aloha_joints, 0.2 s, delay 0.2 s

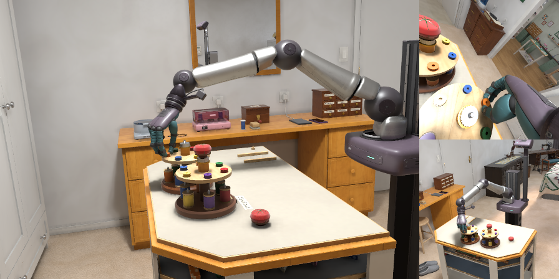R joints 24 61 28 45 4 53 -51, 765 -76 134, -1 1 -100, 82 57 -1, 14, tips 15 31 124, 24 61 125, 6 60 125, -10 41 59, -21 41 54. Torso joints 663. Base. Camera 852 1077 432, -19 -96 -23, -98 20 -5
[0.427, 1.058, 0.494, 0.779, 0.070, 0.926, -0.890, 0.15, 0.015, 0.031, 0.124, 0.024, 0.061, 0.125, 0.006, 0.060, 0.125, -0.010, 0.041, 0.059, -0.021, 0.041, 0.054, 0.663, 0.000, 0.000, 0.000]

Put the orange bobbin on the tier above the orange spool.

[0.428, 1.060, 0.494, 0.781, 0.070, 0.922, -0.892, 0.00, 0.015, 0.033, 0.124, 0.024, 0.060, 0.125, 0.006, 0.059, 0.125, -0.010, 0.041, 0.060, -0.021, 0.041, 0.054, 0.663, 0.000, 0.000, 0.000]
